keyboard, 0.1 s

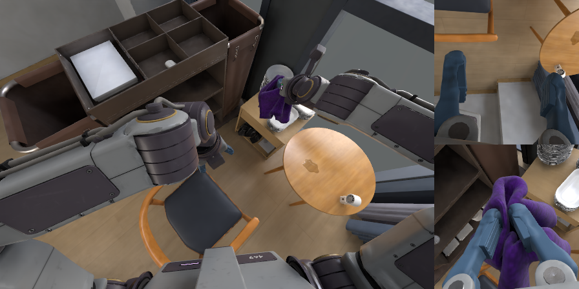R 218 365 356, 0 62 79, 100 0 0, 6. L -4 371 103, 22 97 -5, 83 -16 53, 72. Base. Camera 1524, 0 93 36, 100 0 0

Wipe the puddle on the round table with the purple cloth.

R> f9 x1 L> f9
